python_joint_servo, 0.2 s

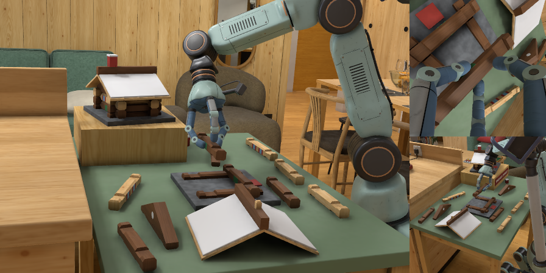R joints 14 1 100 37 83 -60, 420 54 115, -8 59 -80, 83 49 28, 32, tips 0 -20 146, 28 16 147, -17 11 146. Torso joints 14. Base. Camera 585 1214 426, -12 -96 -25, -99 11 6
arm.servo_j([0.245, 0.023, 1.745, 0.652, 1.443, -1.054])
arm.gripper.move(0.032)
arm.move_thumb(0.000, -0.020, 0.146)
arm.move_index(0.028, 0.016, 0.147)
arm.move_middle(-0.017, 0.011, 0.146)
torso.move(0.014)
base.move(0.000, 0.000, 0.000)

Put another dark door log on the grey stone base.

arm.gripper.move(0.018)
arm.move_thumb(0.000, -0.015, 0.145)
arm.move_index(0.027, 0.016, 0.147)
arm.move_middle(-0.012, 0.005, 0.143)
base.move(0.003, 0.009, 0.000)
